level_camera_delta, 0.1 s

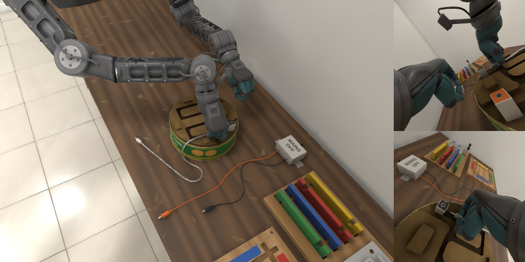R 79 747 571, -2 99 15, 36 15 -92, 0, tips 18 36 105, 19 56 107, 6 45 63, -10 43 56. L 172 713 678, 24 83 -51, -36 56 75, 0, tips 17 -40 106, 19 -51 108, 6 -44 69, -10 -41 61. Base. Camera 826, 2 79 61, 100 -3 0

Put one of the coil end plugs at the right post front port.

R499502500500500500500t502515491i503485490m500500500r500499501 L500500500500500500501t500498499i500501499m500500500r500500501 B500500500
